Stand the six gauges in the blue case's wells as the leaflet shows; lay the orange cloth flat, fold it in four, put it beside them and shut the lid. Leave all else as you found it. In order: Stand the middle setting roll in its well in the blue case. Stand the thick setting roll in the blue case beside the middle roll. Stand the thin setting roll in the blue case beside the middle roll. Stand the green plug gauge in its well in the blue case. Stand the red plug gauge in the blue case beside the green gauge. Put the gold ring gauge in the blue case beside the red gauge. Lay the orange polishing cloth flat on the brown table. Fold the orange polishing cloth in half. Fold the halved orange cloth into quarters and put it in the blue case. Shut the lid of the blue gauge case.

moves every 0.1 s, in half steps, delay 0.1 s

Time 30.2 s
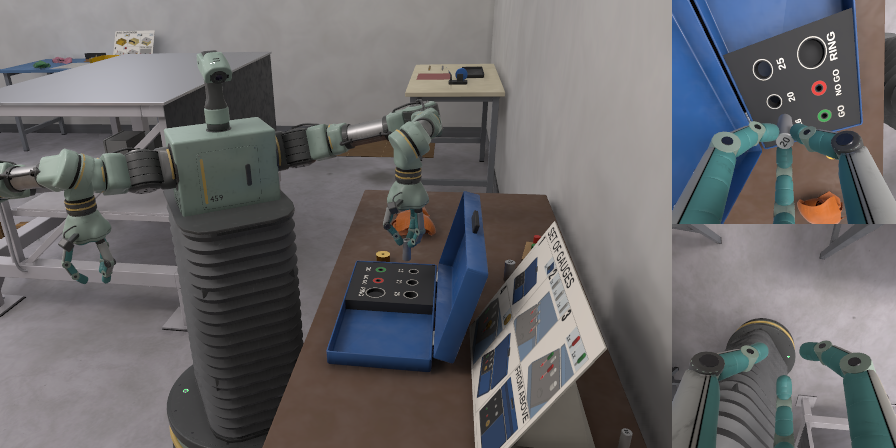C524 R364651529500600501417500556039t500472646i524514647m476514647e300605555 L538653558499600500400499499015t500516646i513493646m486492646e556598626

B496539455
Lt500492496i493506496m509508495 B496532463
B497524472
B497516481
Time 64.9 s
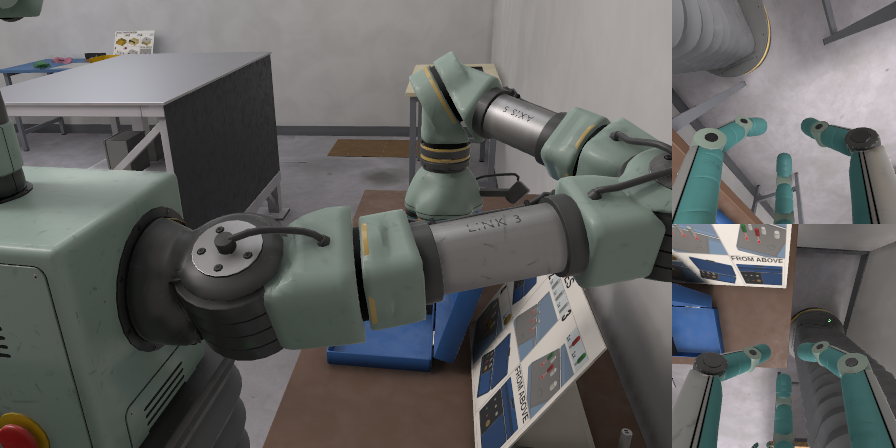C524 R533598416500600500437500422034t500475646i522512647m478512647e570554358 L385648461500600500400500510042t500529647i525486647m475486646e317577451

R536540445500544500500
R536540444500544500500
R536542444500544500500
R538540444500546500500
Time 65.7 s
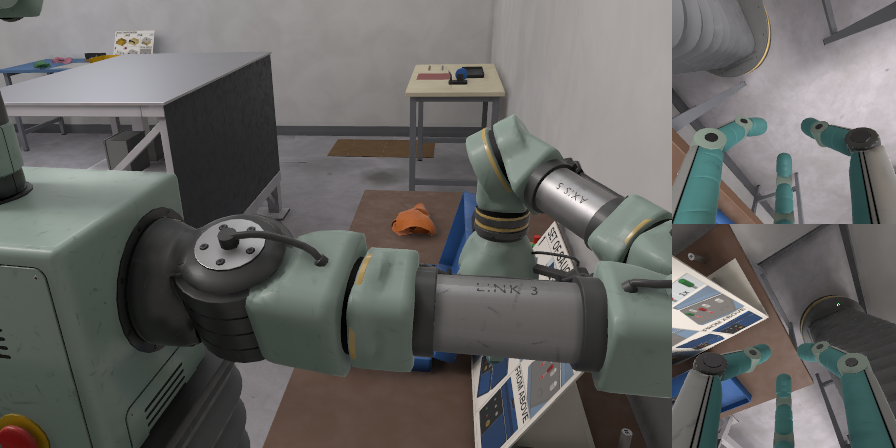C524 R546613398500600500406500465034t500475646i522512647m478512647e567567332 L386648461500600500400500510042t500529647i525486647m475486646e317577451

R541544454500546500500e478528443
R543546458500546498500
R544548462500546500500
R546550467500544500500
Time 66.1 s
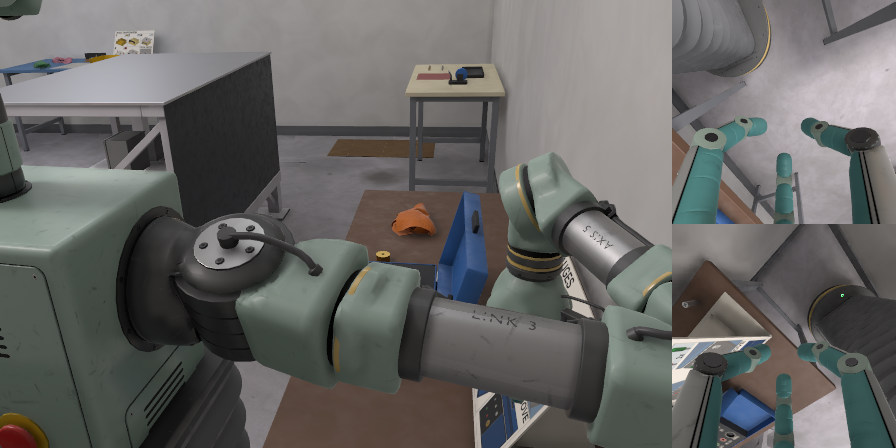C524 R554621390500600500400500492034t500475646i522512647m478512647e563572321 L386648461500600500400500510042t500529647i525486647m475486646e317576451

R550550469500544500500
R551552473500544498500
R551554477500546498500
R552554481500546500500
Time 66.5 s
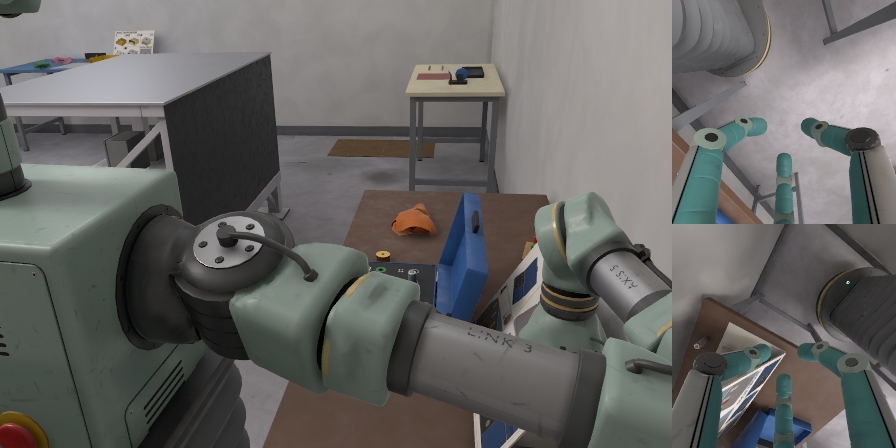C524 R563630385500600500402500519034t500475646i522512647m478512647e560575314 L386648461500600500400500510042t500529647i525486647m475486646e317576451

R554554486500546500500e498522502
R556556488500544500500
R554558488500546498500
R554556488500546498500
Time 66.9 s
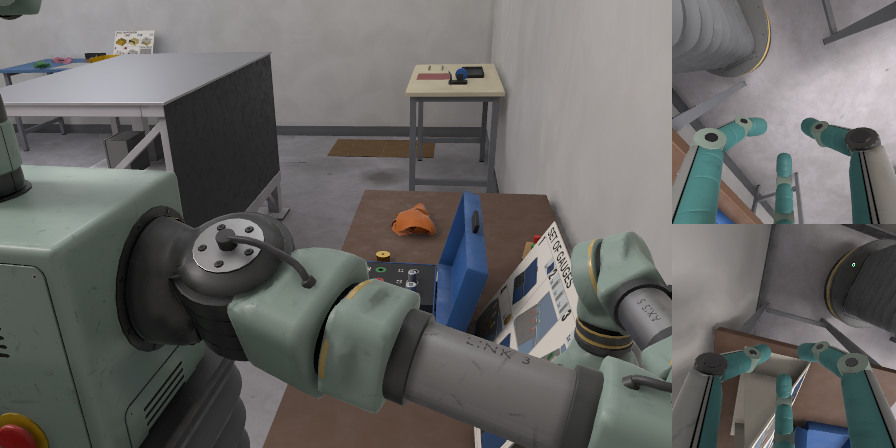C524 R572641382499600500411499545034t500475646i522512647m478512647e559578313 L386648461500600500400500510042t500529647i525486647m475486646e317577451

R554556486500546498500
R556556488500544498500
R556556488500544498500e512492521
R554554488500544498500e517480528
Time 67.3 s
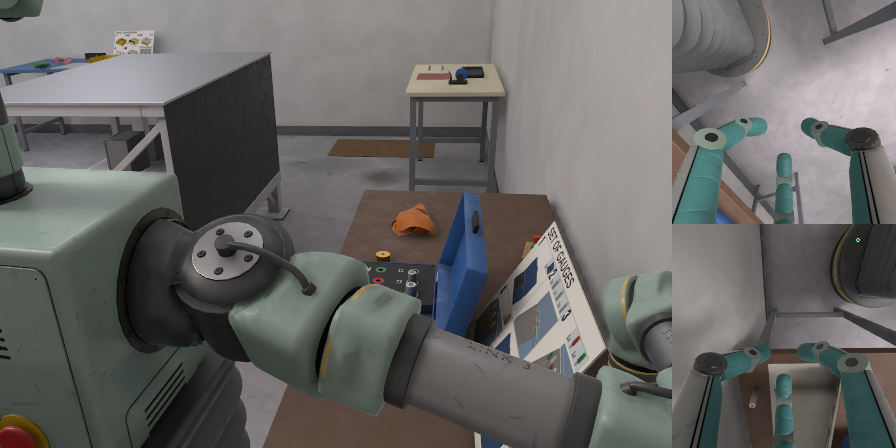C524 R582651380500600500427500568034t500475646i522512647m478512647e559581314 L386648461500600500400500510042t500529647i525486647m475486646e317577451

R550550487500540500500e520472534
R539540490500532500500e515478528
R529528493500524500500e512484523
R515514496500514498500e508492517
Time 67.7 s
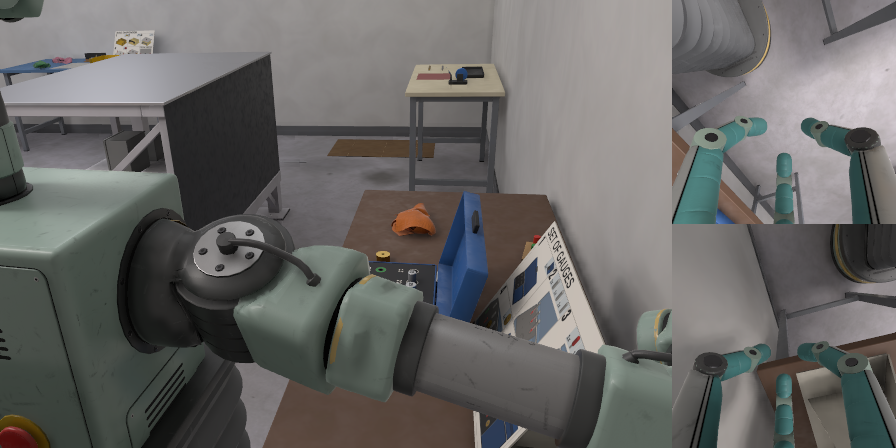C524 R592662378499600500447500585034t500475646i522512647m478512647e563577320 L386648461500600500400500510042t500529647i525486647m475486646e317577451

hold
hold
hold
hold
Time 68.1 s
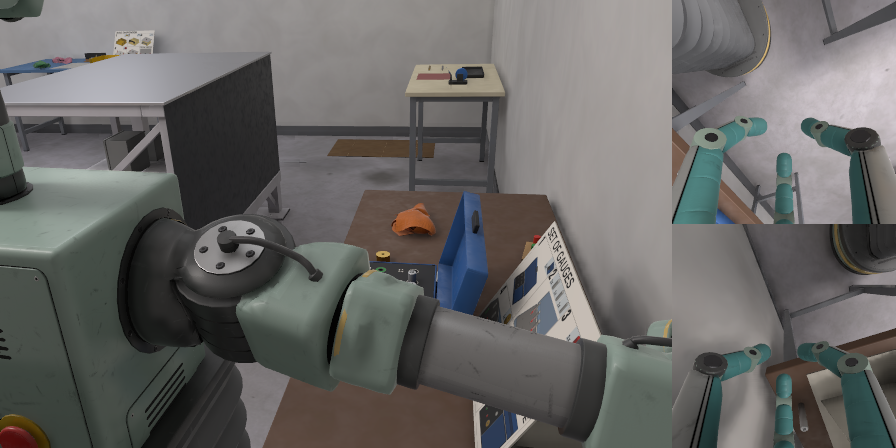C524 R594663378500600500451500587034t500475646i522512647m478512647e563576321 L386648461500600500400500510042t500529647i525486647m475486646e317577451

hold
hold
hold
R496496500
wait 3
R508496515
R520498534500498500500e524474557
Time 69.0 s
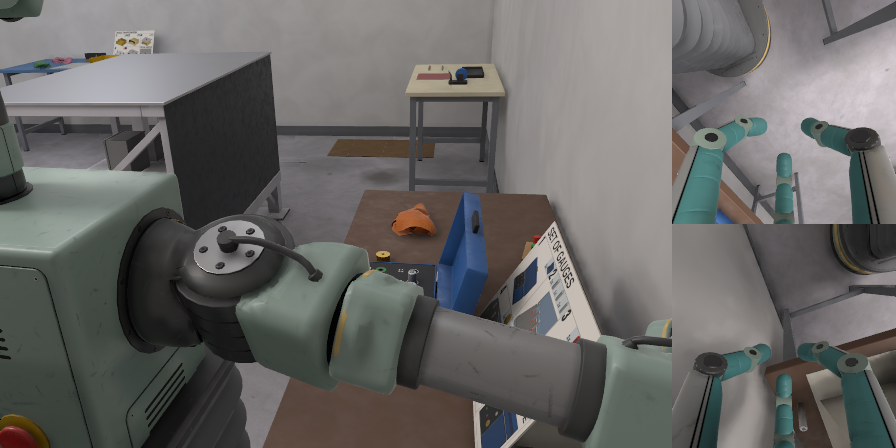C524 R593663378500600500451500587034t500475646i522512647m478512647e563576321 L386648461500600500400500510042t500529647i525486647m475486646e317577451

R532500556e531460584
R535504564500496500500e532458600
R535502570e525468601
R531502570502496500500e520478599
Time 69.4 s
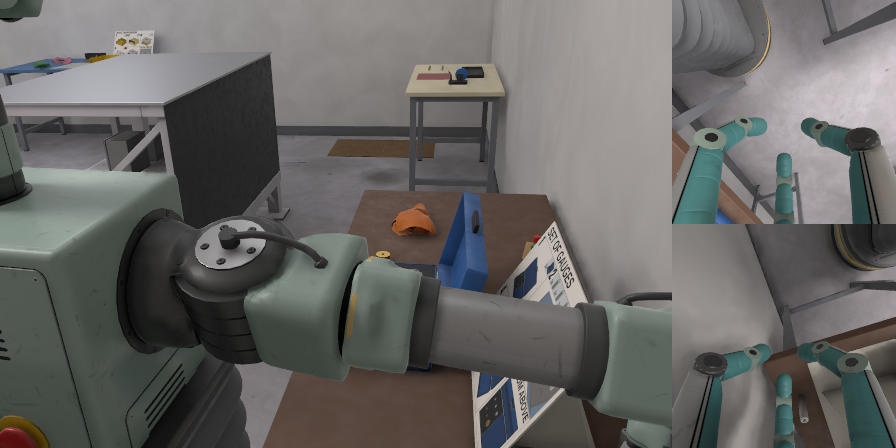C524 R598664386500600500450500586034t500475646i522512647m478512647e567571332 L386648461500600500400500510042t500529647i525486647m475486646e317577451

R523500569e513494590 Le502500500
R517500566e507502583
R513498566e504510577
R511500566e502512577
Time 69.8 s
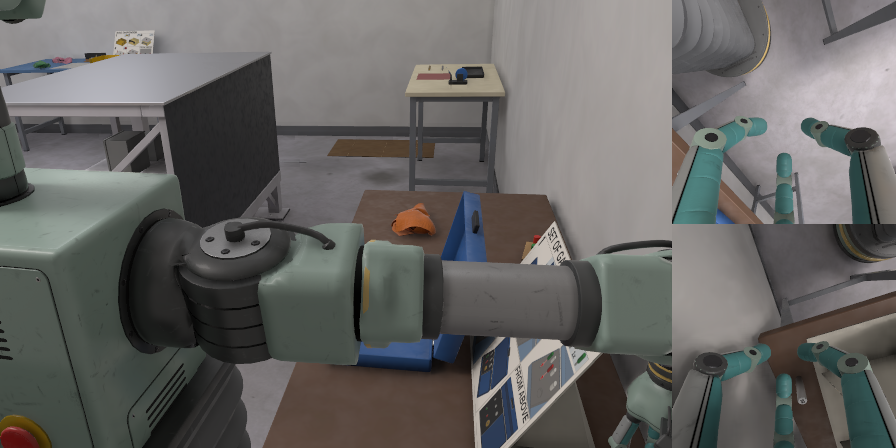C524 R603665398499600500448500585034t500475646i522512647m478512647e570569348 L386648461500600500400500510042t500529647i525486647m475486646e317577451

R511500566e498518572
R511500566e496516576
R511498566
R511496566
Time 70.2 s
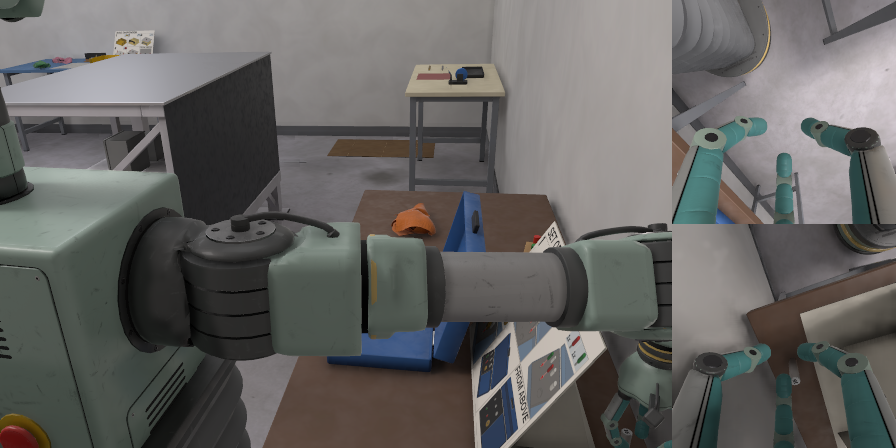C524 R606665410499600500448499585034t500475646i522512647m478512647e570571360 L386648461500600500400500510042t500529647i525486647m475486646e317577451

R510498559
R509498551
R505498533
hold
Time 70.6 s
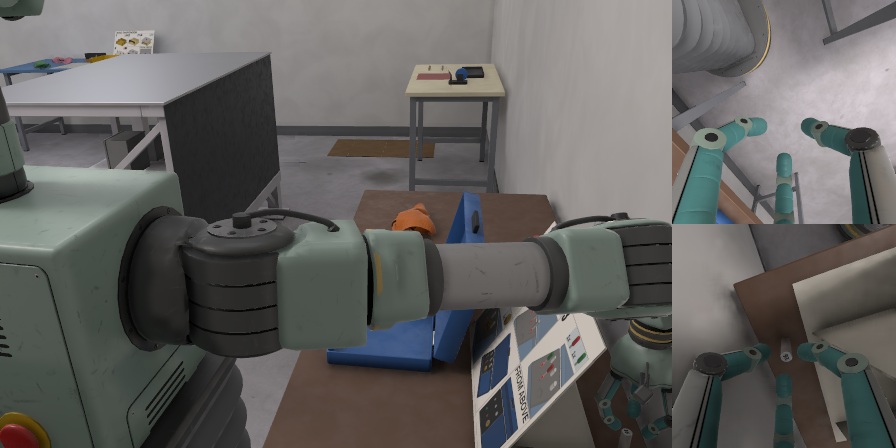C524 R608666421499600500448499586034t500475646i522512647m478512647e568574372 L386648461500600500400500510042t500529647i525486647m475486646e317576451

hold
hold
hold
hold
